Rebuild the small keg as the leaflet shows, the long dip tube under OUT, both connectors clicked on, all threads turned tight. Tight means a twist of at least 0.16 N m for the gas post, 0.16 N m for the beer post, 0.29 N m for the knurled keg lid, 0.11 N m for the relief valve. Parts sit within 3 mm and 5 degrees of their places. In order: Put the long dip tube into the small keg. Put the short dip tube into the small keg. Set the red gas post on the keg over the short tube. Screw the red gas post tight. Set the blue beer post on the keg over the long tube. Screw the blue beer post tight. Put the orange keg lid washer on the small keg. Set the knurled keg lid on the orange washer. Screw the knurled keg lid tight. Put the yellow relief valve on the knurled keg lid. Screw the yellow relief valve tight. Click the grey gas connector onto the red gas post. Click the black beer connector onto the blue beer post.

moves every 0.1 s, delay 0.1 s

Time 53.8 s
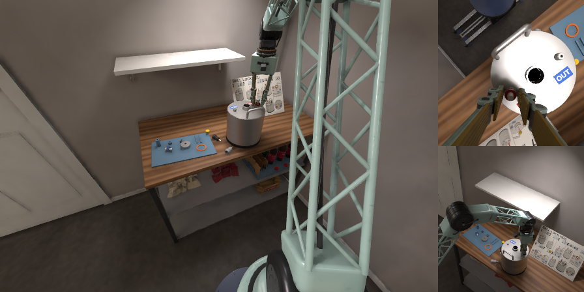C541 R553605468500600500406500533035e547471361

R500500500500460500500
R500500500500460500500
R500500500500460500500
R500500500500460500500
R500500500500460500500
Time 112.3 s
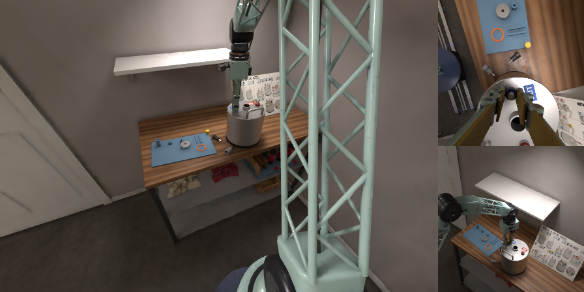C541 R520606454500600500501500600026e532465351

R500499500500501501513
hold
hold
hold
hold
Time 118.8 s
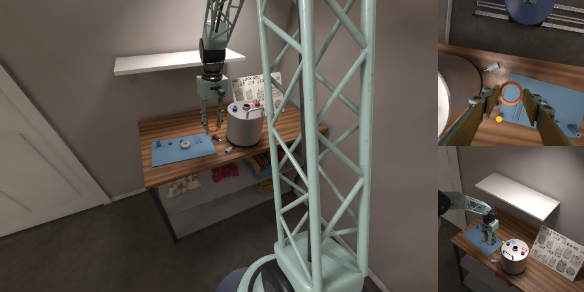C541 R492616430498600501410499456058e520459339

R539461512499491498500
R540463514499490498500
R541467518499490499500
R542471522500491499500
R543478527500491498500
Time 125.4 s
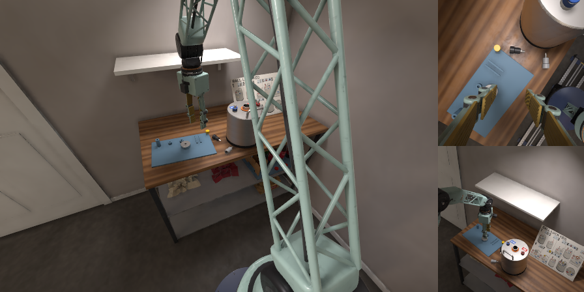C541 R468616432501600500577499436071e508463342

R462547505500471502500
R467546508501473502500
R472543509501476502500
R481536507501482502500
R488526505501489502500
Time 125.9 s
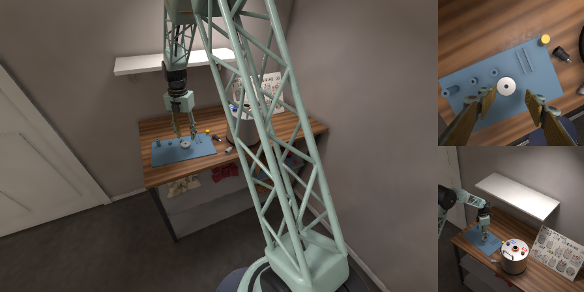C541 R451640435501600499598499480071e493477356

R495515503501495502500
R498508502
hold
R500501501501500501500
hold
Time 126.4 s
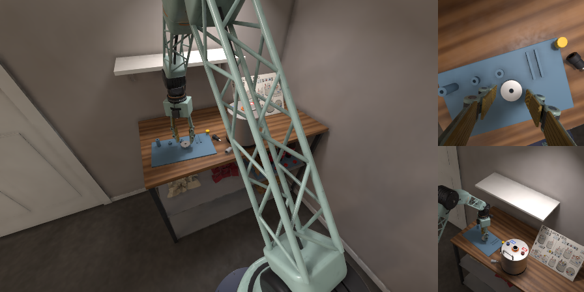C541 R449646436500600500599500487071e490481360

hold
hold
R500504500
R501508499
R501512499
R501512499
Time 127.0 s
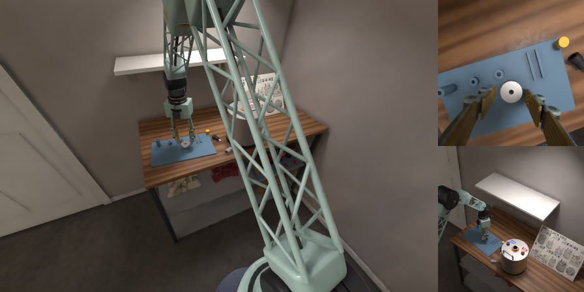C541 R449648436500600500599500487071e490482360

R500512500
R500510500
R500507500
R500505500
hold
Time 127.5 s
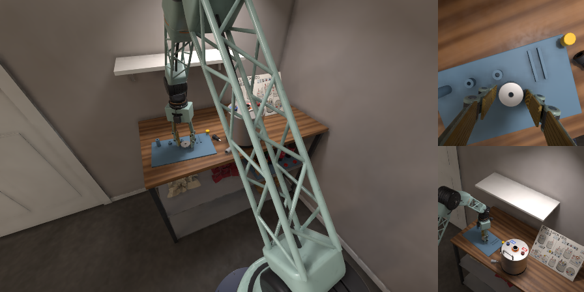C541 R449653436500600500599500487071e488484363

hold
R500499500500500500478
R500500500
hold
hold
hold
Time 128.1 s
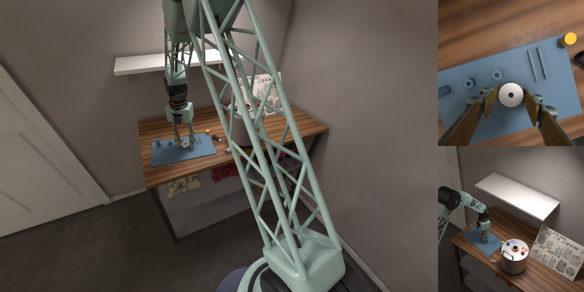C541 R449654436500600500599500487056e488485363

hold
hold
R500500500500500500490
hold
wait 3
R501496499
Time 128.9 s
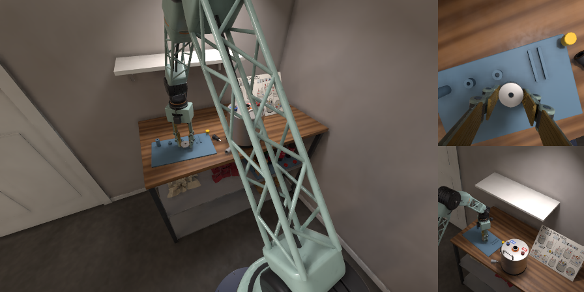C541 R449654436500600500599500487055e488485363

R503492498
R509483496500501500500
R517475494
R526466492500501500500
R533462492499502500500
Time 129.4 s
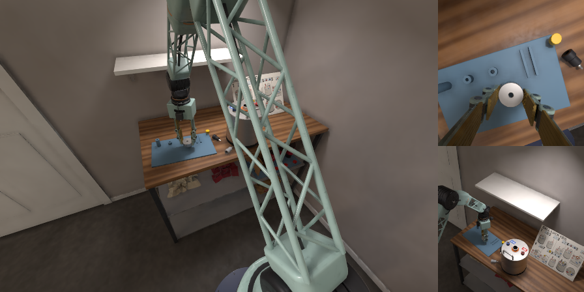C541 R454646434499600501599501486055e492480359

R538460495499502499500
R541460498499502499500
R541460500498502498500
R541461503498502498500
R541463505499502498500
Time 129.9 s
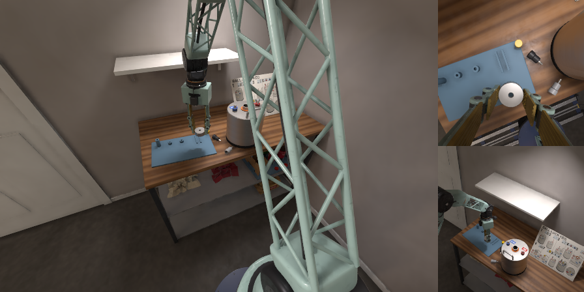C541 R475624432498600501598502482055e508466347

R541463507499503499500
R541464509
R542465511499502498500
R543466512500502498500
R543467513500502498500
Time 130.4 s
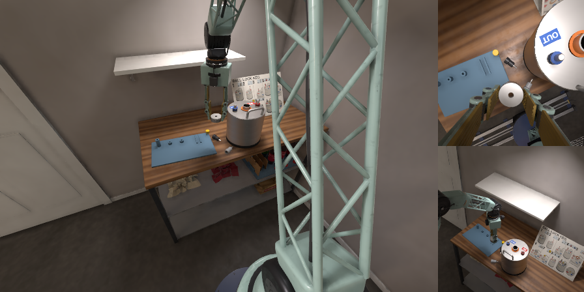C541 R497605436498600500598502478055e522459339

R544470516500502498500
R544472519500503498500
R545476522
R544482524500502499500
R542491528499502499500
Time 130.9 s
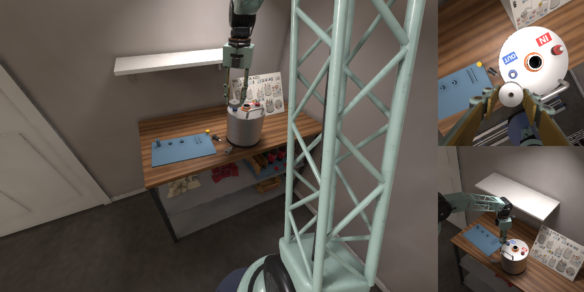C541 R520590445498600500597501475055e532457338

R538501530500502499500
R529513529500502498500
R521518525501502498500
R512518518
R506514510
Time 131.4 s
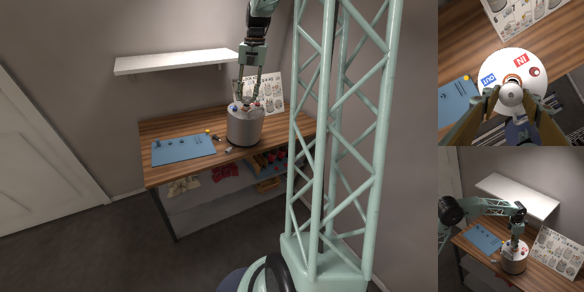C541 R536594459499600498596501471055e540464350

R501508504
R500505501
hold
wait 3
R499501500
R499503500
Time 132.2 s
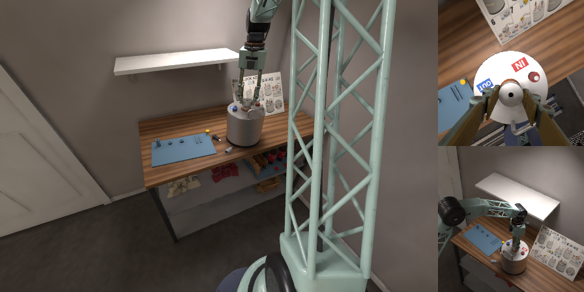C541 R537598461500600500596500471055e540466353

R499504500
R500504500
R500505500
R500505500
R500505500
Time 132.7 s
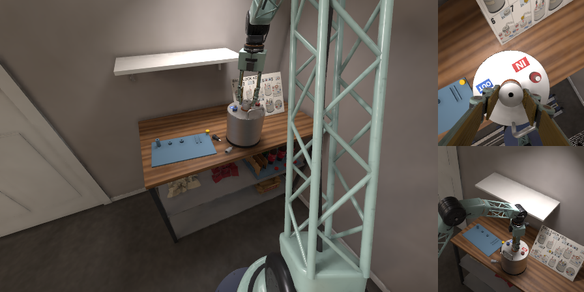C541 R537600461500600499596500471055e540467354

R500504500
R500504500
R500503500
R500499500
hold
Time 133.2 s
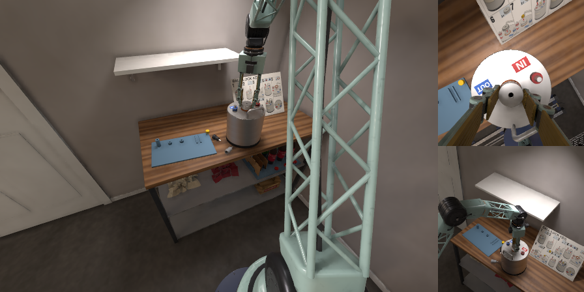C541 R537602461500600500596500471055e540467355

hold
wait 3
R500499500500503500507
R499499500500517500500
R499499500500532500500
R500499500500539500500
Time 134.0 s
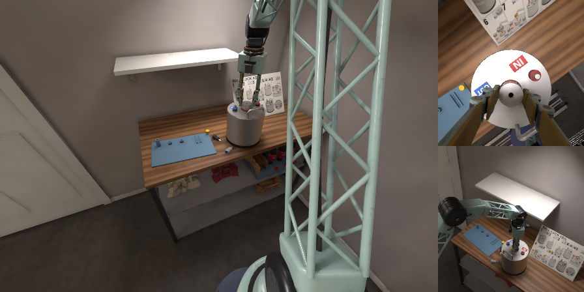C541 R537602461500600500589500455056e540467355

R500499500500540500500
R500499500500540500500
R500499500500540500500
R500499500499540500500
R500499500499540500500
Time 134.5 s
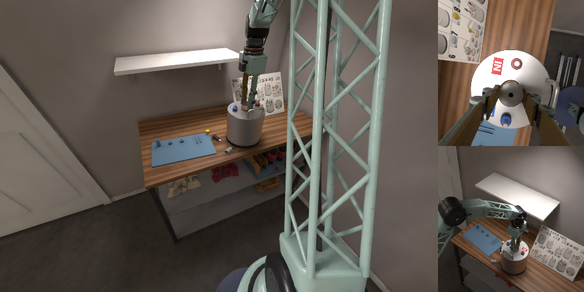C541 R537602461500600500527500404056e540467355

R500499500500540500500
R500499500500539500500
R500499500500539500500
R500499500499540500500
R500499499499540500500
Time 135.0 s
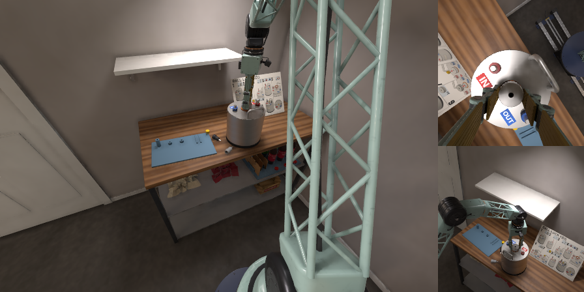C541 R537602461500600500461500408056e540467355

R500499499500540500500
R500499499500540500500
R500499499500540500500
R500499500499539500500
R500499499499540500500
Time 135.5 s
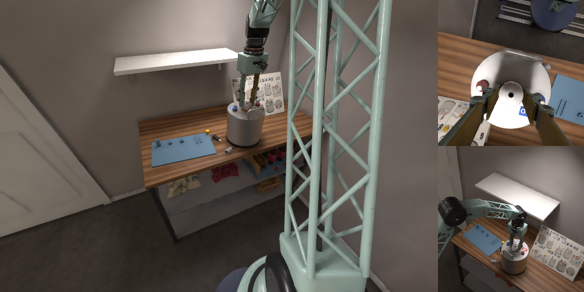C541 R537602461499600500408500460056e540467354

R499499499500540500500
R499499499500540500500
R499499499500540500500
R500499500499540500500
R500499500499540500500
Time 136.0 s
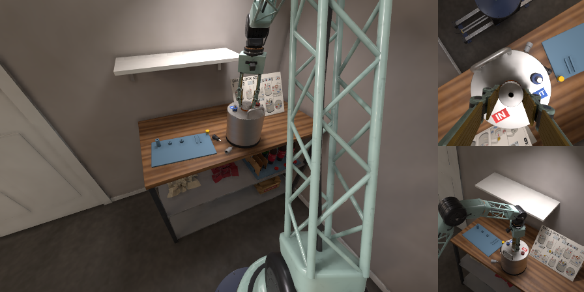C541 R537602461500600500406500534056e539467354

R499499500499540500500
R499499499500540500500
R499499499500539500500
R499499500500539500500
R499499500499540500500
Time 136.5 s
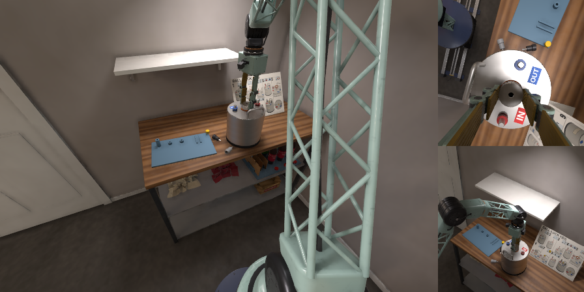C541 R537602461500600500454500589056e539467354

R500499500499540500500
R500499500500540501500
R500499499500540501500
R499499499500540500500
R499499500500540499500
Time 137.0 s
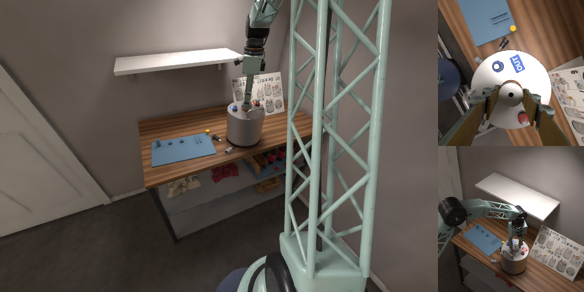C541 R537602461499600500528500596056e540467355

R499499500500540500500
R500499500500539500500
R500499499500539500500
R499499500500540500500
R499499500500535500500
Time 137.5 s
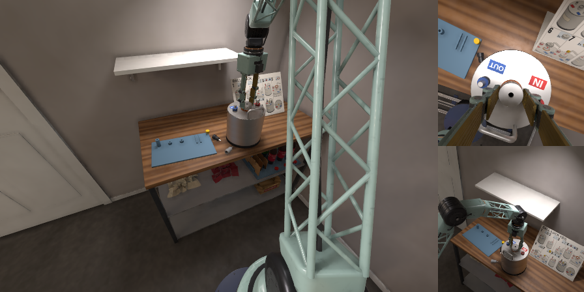C541 R537602461500600500586500551056e539467355

R500500500500520500500
R500501500500506500510
hold
hold
hold
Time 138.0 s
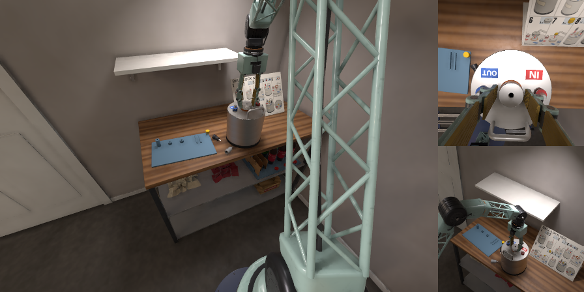C541 R537603461500600500596500528066e539467355

R500500500500495500500
R500500500500480500500
R500500500500466500500
R500500500500460500500
R500500500500459500500
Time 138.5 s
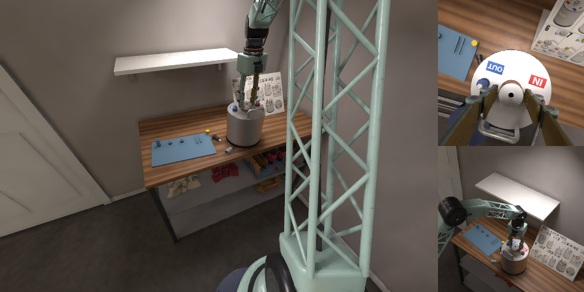C541 R537603461500600500581500559066e539467355

R500500500500459500500
R500500500500460501500
R500500500500460501500
R500500500500460500500
R500500500501460500500
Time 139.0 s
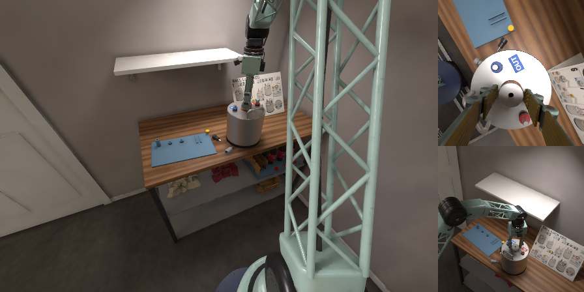C541 R537603461499600500517500599066e540467355

R500500500500460500500
R500500500500460500500
R500500500500460500500
R500500499500460500500
R500500500500460500500
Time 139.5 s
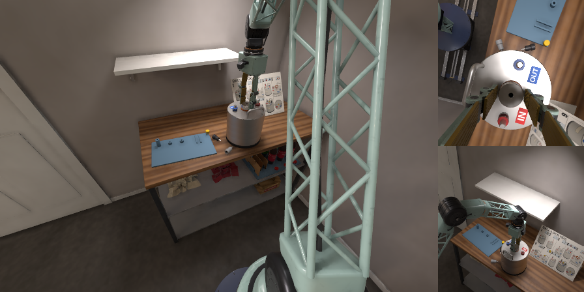C541 R537603461500600500444500583066e539467355

R500500501500460500500
R500500500500459500500
R500500500500459500500
R500500500500460500500
R500500500501460500500
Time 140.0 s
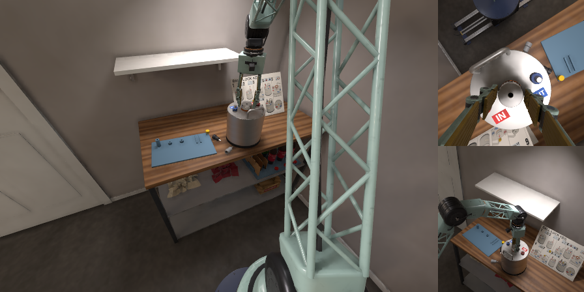C541 R537603461500600500402500521066e540467355

R500500500501460500500
R500500500500460500500
R500500500500460500500
R500500500500460500500
R500499500500460500500
